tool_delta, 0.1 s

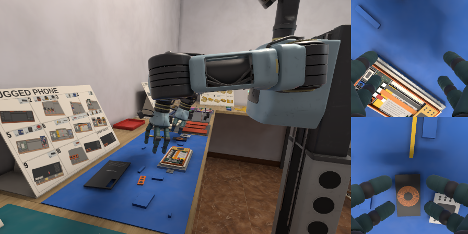R 18 287 961, -26 96 3, 11 0 99, 35, tips 19 -26 110, 19 25 110, -19 26 110, -19 -26 110. L -63 266 704, -14 99 -7, -43 0 90, 81, tips 19 50 130, 19 -47 130, -19 -48 130, -19 48 130. Base. Camera 326, 1 21 98, 100 -6 0

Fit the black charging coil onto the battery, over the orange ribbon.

R500500500500500500501t500499500i500501500m500500500r500500500 L581471513508492446508t500503500i500495501m500494501r500504501 B500500500
